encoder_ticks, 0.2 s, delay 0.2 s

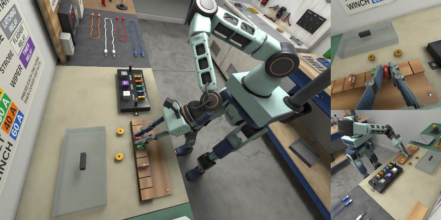R joints 46 79 70 128 -145 75 -73, 595 43 925, 74 -12 -66, -17 -99 0, 22. Torso joints 415. Base. Camera 722 289 1445, -40 -50 -77, -90 38 21
2574,2949,2843,3501,403,2904,1220,22,415,0,0,2048

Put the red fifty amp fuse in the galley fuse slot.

2573,2949,2843,3500,404,2904,1220,1,415,0,0,2048
